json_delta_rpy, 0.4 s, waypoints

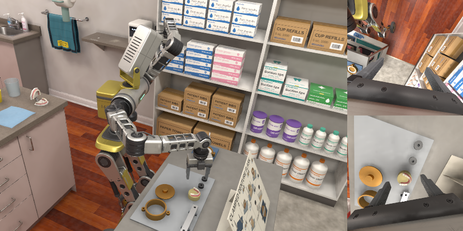R 487 -313 117, 0 0 -100, 94 34 0, 80. L 131 465 401, 0 0 -100, 0 100 0, 110. Base. Camera 540 -1333 1052, -16 84 -52, 97 22 7

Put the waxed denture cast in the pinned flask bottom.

{"right": {"position": {"x": -0.3, "y": -29.2, "z": -36.9}, "rotation": {"roll": -0.2, "pitch": 0.0, "yaw": -0.1}}, "left": {"position": {"x": 0.1, "y": 0.1, "z": 0.2}}}
